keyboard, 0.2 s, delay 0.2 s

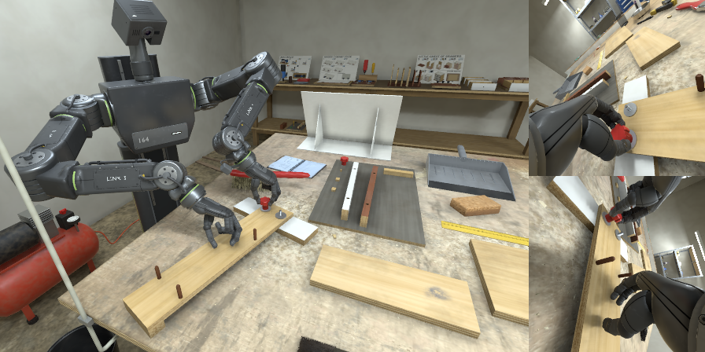R -111 431 513, 11 89 -44, 98 -2 22, 28, tips 12 19 104, 20 60 105, 6 60 105, -8 34 56, -18 33 50. L -8 414 670, 0 100 0, -99 0 10, 20, tips 14 -21 104, 20 -53 106, 5 -55 105, -8 -34 50, -18 -33 45. Base. Camera 476, -1 45 89, 100 3 0

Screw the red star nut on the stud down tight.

R> z4 L> a1 e21 x16 index 0 -1 1 little 0 -1 -1
